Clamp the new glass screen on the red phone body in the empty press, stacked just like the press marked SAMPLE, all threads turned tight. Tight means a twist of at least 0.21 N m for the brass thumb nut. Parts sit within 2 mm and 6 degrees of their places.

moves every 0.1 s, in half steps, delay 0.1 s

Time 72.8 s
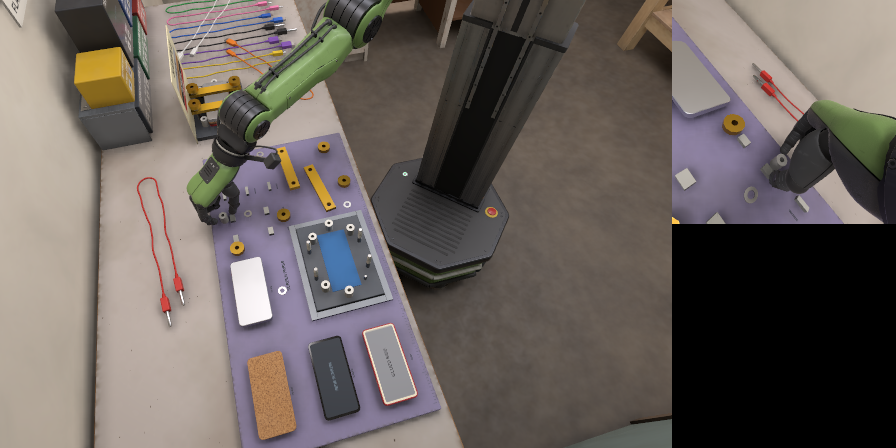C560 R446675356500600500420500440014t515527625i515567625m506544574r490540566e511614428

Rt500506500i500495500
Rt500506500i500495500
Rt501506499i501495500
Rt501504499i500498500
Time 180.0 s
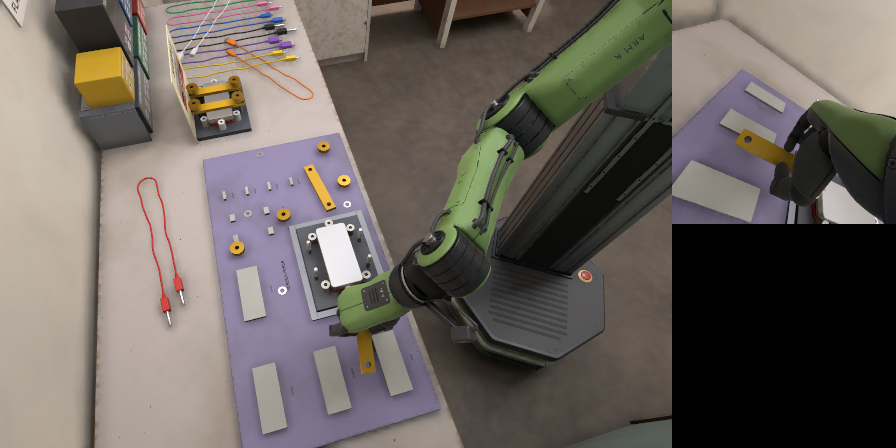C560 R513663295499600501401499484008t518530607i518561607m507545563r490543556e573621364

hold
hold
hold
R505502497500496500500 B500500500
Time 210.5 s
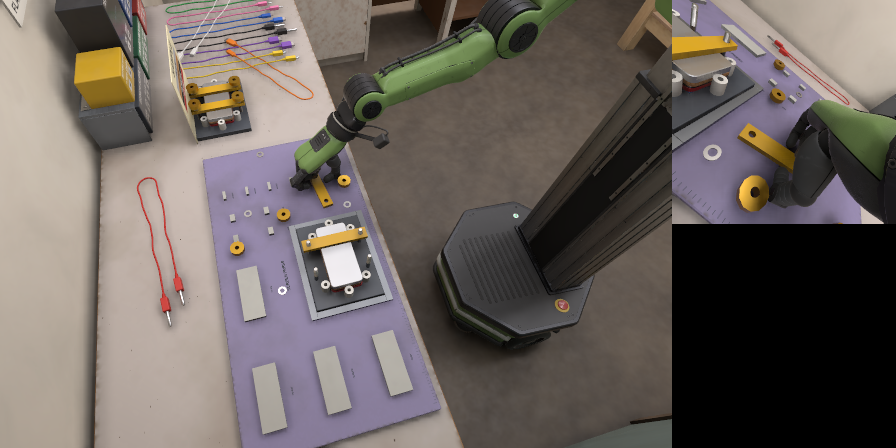C560 R492681379497600498409497458017t517524606i517570607m506543574r490540566e580612418

hold
Rt500502500i500495500
Ri500495500
Rt500502500i500498500
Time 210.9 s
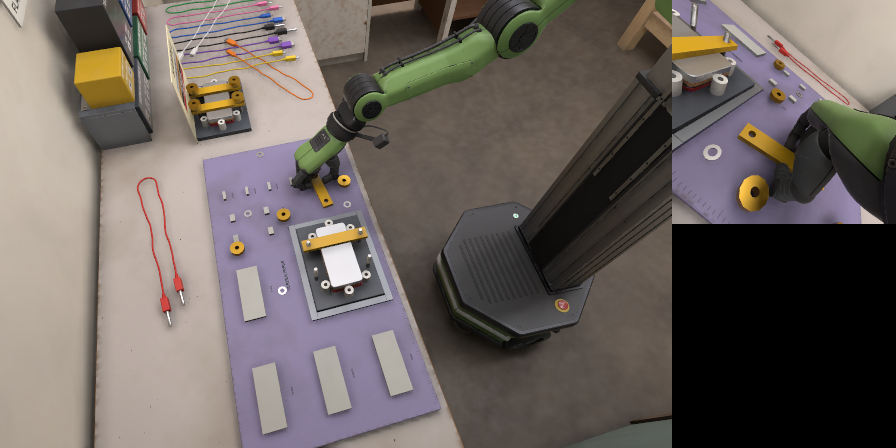C560 R492681379497600498409497458010t518529606i518565608m506543574r490540566e580612418

Rt500499499
Rt500502498i501497498m500500499r500500498
Rt500504498i501495497m500500497r500500497
hold
Rt501505499i501494498m500500497r500500497
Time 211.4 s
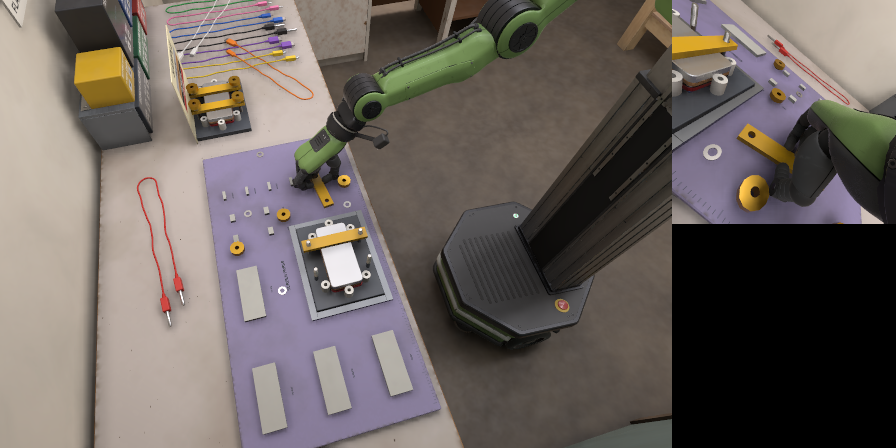C560 R492681379497600498409497458009t518529606i518563607m506544573r490540564e580612418

Rt500505498m500500497r500500497
Rm500500497
Rm500500497r500500497
hold
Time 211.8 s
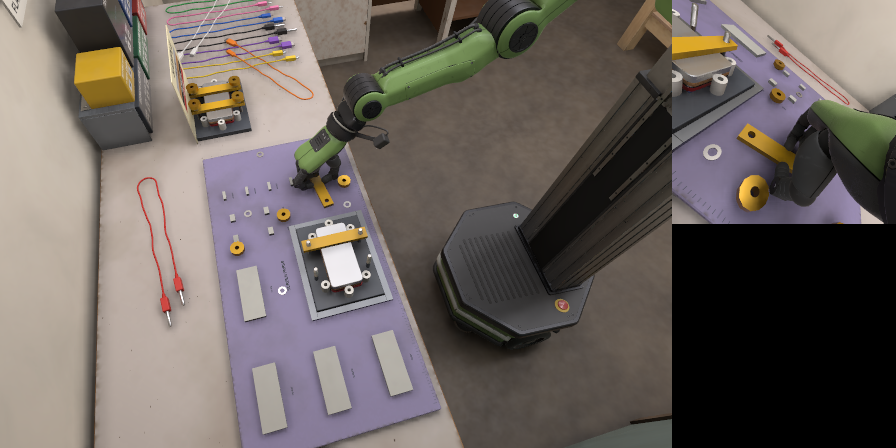C560 R492681379497600498409497458008t518530606i518563608m506544569r490540561e580612418

Rt500502499i500496499r500500499
Rt500499500i500499500m500500501r500500502
Rt500498500i500501500m500500502r500500502
Rt500497500i500503500
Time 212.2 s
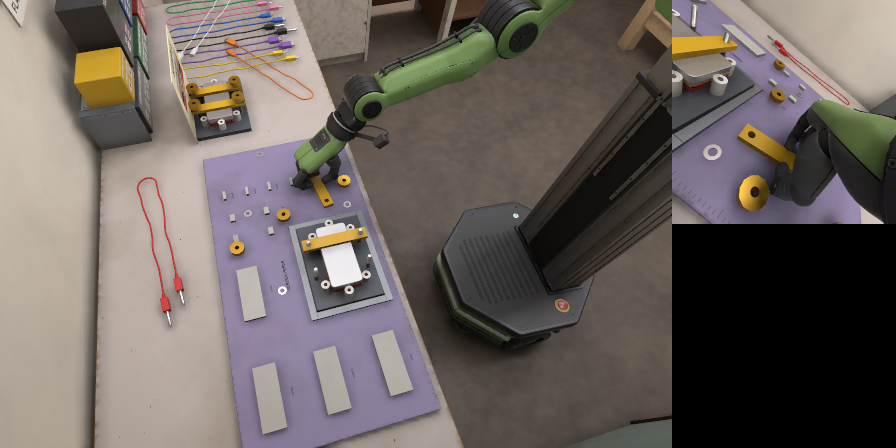C560 R492681379497600498409497458009t518529606i518563608m507544567r490540560e580612418

Rt500496500i500504500
hold
hold
hold
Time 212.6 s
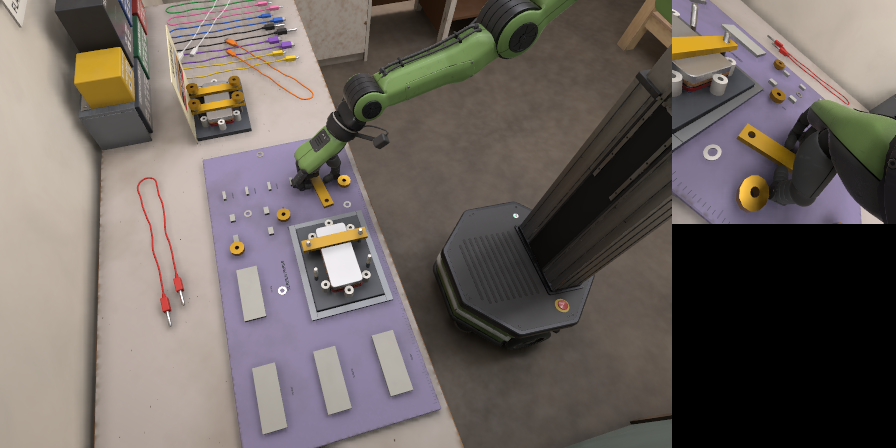C560 R492681379497600498409497458015t518525606i518567608m506544569r490540561e580612418

R502502499
R502504499
R502506499
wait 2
Rt500504501i500496500m500500506r500500505
Ri500495500
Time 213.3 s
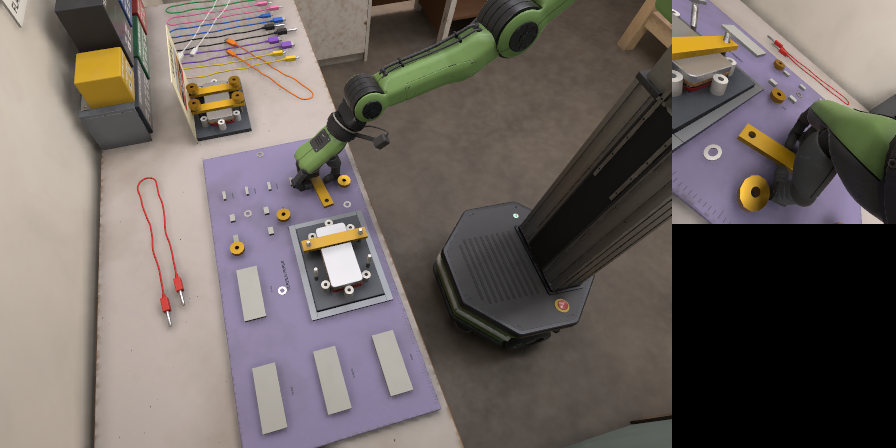C560 R492681379497600498409497458015t517525606i518567608m506544569r490540561e580611418

Rt500505500i500495500
Ri500499500
hold
Rt500499500i500498499
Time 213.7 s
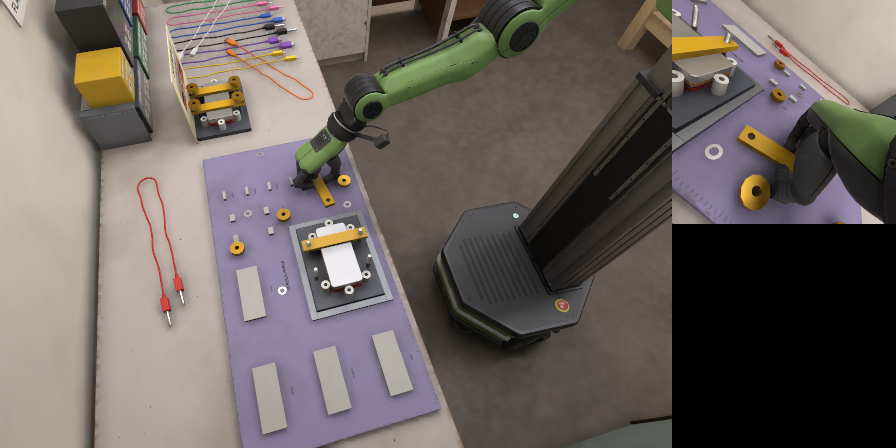C560 R493681379497600498409497458010t517528606i518563608m507543575r490540566e580611418

Rt500502499i500496498m500500498r500500499
Rt501504498i501494497m500500497r500500497
Rt501506499i501494498m500500497
Ri501494498m500500497r500500497
Ri501493498m500500497r500500497
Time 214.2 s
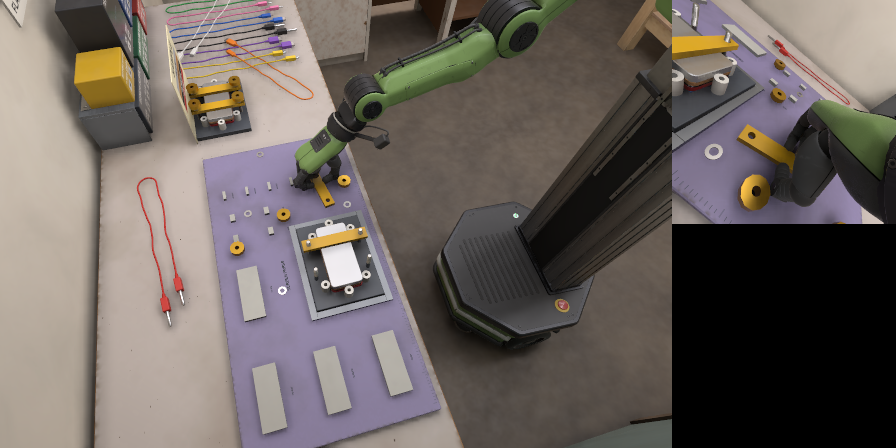C560 R493681379497600498409497458009t517529606i518562608m507544572r490540563e580612418

Ri501493497m500500497
Rm500500497r500500497
R499504498
R500500500m500500497r500501497
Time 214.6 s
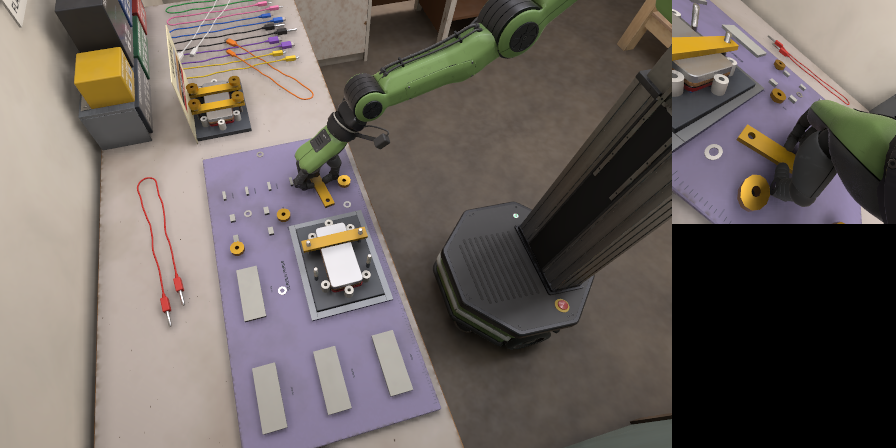C560 R493681379497600498409497458008t517529607i518562608m507544568r490540560e580612418

R498494501
R500482510t500504497m500500497r500501498
R500470524500504500500
R497466553499512498500
